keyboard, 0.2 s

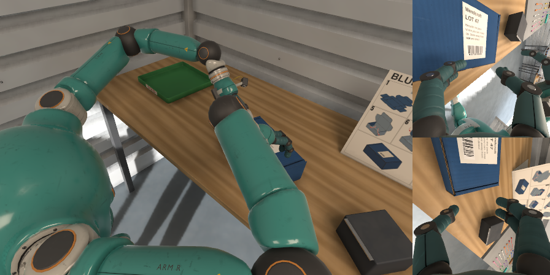R 172 466 455, 56 79 26, 72 -62 32, 67, tips 0 -50 146, 12 34 147, -12 34 147. L 107 472 603, 42 71 -57, 29 -70 -66, 61, tips 0 35 146, 12 -34 147, -12 -51 146. Base. Camera 1424, 0 65 76, 100 0 0

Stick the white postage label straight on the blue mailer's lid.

R> a13 r13 s31 x13 thumb 0 5 0 L> a28 r7 w31 x7 middle 0 6 0
